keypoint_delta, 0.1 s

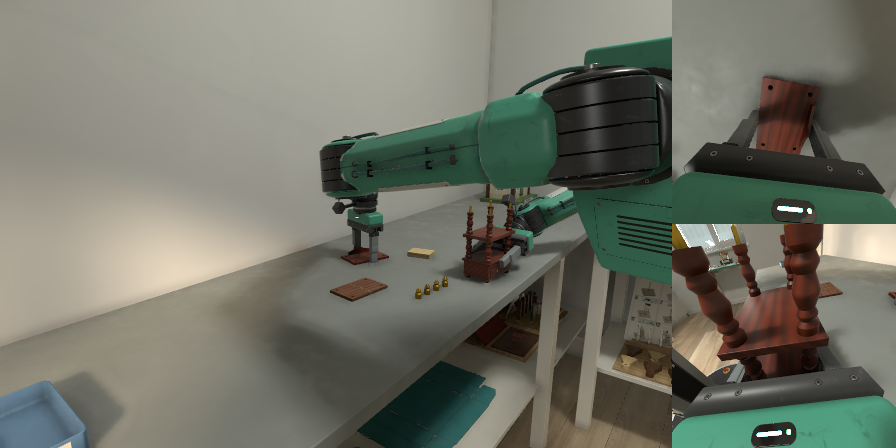R 354 328 986, -72 27 -64, -66 -1 75, 72. L 70 358 1137, 0 100 0, -48 0 88, 71. Base. Camera 371, -1 23 97, 100 3 0

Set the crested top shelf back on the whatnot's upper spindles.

R501504500492497507505498492 L504472498504500490496500508 B500500500
